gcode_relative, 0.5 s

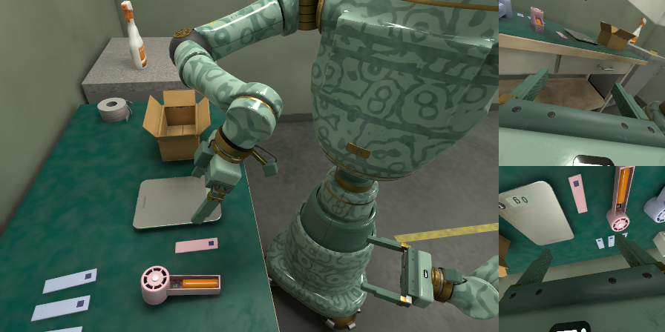R 504 -205 997, 35 -36 -86, 71 70 -1, 110. L 319 136 831, 24 -97 -7, -96 -25 9, 110. Camera 744 80 1404, -61 -42 -67, -59 81 4

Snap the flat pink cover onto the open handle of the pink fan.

T1 G91 G1 X0.1 Y0.5 Z-46.4
T2 G91 G1 X-0.6 Y0.2 Z-46.4
